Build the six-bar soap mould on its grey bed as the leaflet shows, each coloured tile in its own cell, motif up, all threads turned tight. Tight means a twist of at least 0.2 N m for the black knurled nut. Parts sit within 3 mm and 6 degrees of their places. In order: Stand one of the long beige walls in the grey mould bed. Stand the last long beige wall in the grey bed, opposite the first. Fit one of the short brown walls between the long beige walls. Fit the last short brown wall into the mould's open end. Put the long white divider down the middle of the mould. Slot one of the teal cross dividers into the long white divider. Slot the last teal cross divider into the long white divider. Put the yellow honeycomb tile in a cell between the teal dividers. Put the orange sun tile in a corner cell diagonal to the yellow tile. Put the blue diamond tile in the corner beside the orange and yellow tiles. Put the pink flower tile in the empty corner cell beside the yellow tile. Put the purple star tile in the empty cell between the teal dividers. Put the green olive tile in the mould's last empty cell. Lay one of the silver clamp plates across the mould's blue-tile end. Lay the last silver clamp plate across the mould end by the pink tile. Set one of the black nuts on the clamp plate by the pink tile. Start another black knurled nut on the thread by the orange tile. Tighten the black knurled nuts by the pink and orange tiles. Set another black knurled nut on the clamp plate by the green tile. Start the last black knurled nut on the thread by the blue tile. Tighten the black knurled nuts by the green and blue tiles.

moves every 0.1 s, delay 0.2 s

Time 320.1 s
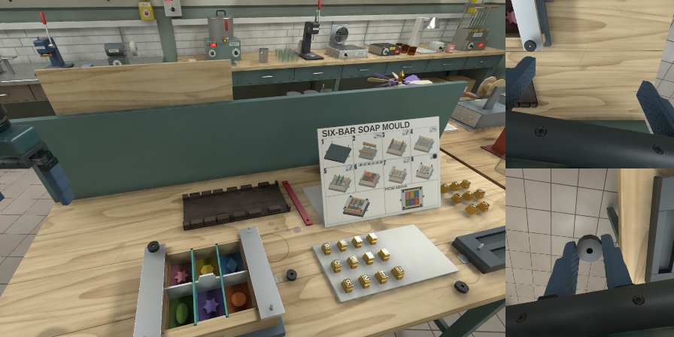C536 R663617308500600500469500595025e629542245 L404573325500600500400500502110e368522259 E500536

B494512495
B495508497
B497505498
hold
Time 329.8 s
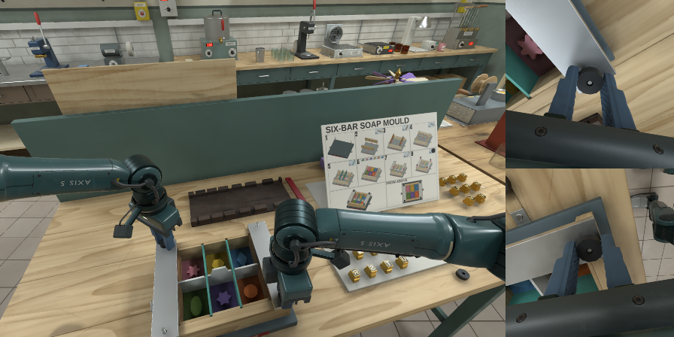C536 R513628310500600500513500401025e586568295 L444627344501600500416501555025e394541296 E500536

R501501500500454500500 L499501499499454501500e503497502
R500500501500444500500e499487505 L500500500500444500500
R499499500500444500500 L501499500500444500500
R499498500500444500500 L500499500500445500500
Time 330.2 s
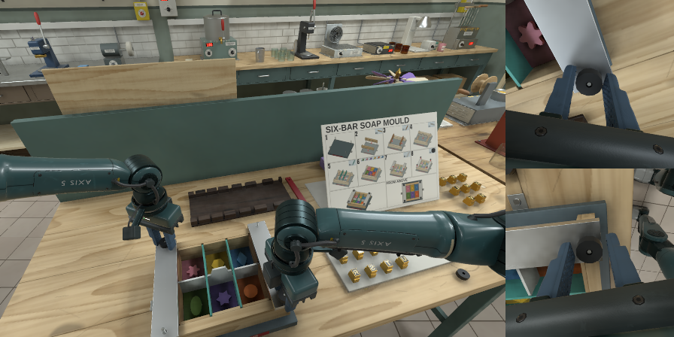C536 R513627310500600500544500410036e586566295 L443627343500600499403501525034e394540296 E500536

R500500500500444500500 L500501500500445500500
R500500500500444500500 L500500500500445500500
R500500500500443500500e499488504 L500500500500444500500
R500500500500444500500 L500500500500444500500e501496501
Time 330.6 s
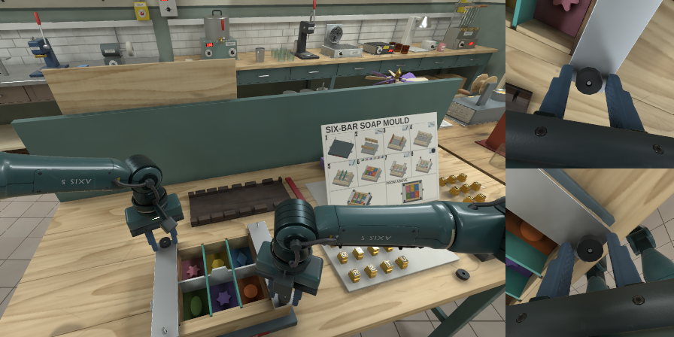C536 R513628310500600500596500472036e586562297 L444628343500600500416500446036e395540296 E500536

R500500500500444500500 L501500500500444500500
R500500500500444500500 L500500500500445500500
R500500500500444500500 L500500500500445500500
R500499500500444500500 L500500500500444500500e501496501
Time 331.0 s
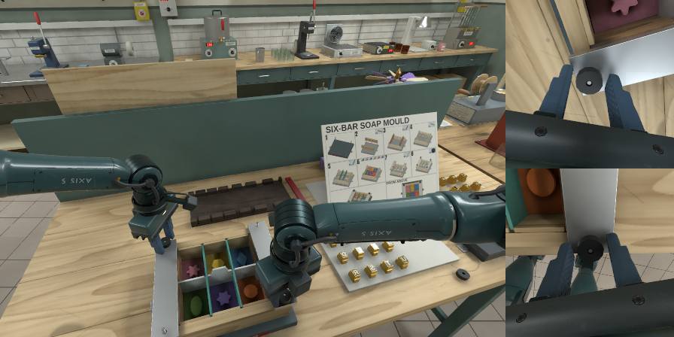C536 R513627310500600500585500553036e585557299 L444628343500600500483500401036e395539297 E500536

R500500500500444500500 L500500500500444500500
R500500500500444500500 L500499500500445500500
R500500500500444500500 L500500500500445500500
R500500500500443500500e498490503 L500500500500444500500e502495502
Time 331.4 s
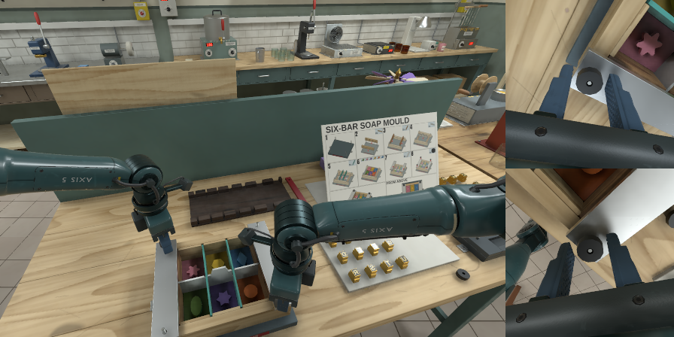C536 R513627310500600500518500598036e585554300 L444627343500600500561499420036e396538297 E500536

R500500500500444500500 L500500500500445500500
R500500500499444500500 L500500500500445500500
R500500500499444500500 L500500500500444500500
R500500500500444500500 L500500500500444500500
